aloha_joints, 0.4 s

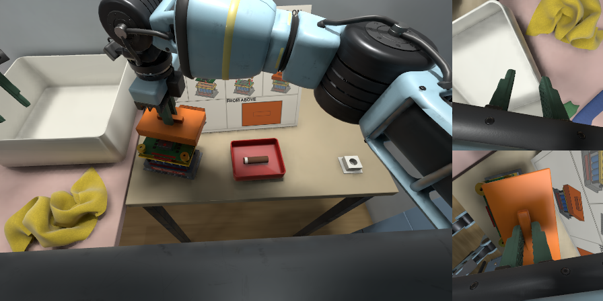R joints 115 -6 -85 69 -94 94 0, 502 105 945, 1 1 -100, 96 -26 1, 13. L joints 133 67 -95 106 -81 98 -88, 471 374 1019, 1 0 -100, -79 61 -1, 36. Torso joints 406. Base. Head -3 58. Camera 183 -3 1297, 53 -3 -84, -5 -100 0
[2.322, 1.164, -1.654, 1.854, -1.419, 1.705, -1.532, 0.32, 2.007, -0.113, -1.476, 1.201, -1.646, 1.643, 0.004, 0.12, 0.406, 0.000, 0.000, 0.000, -0.050, 1.006]

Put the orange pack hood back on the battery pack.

[2.322, 1.163, -1.654, 1.853, -1.419, 1.705, -1.531, 0.32, 1.981, -0.142, -1.492, 1.269, -1.653, 1.630, 0.093, 0.07, 0.406, 0.000, 0.000, 0.000, -0.050, 1.004]
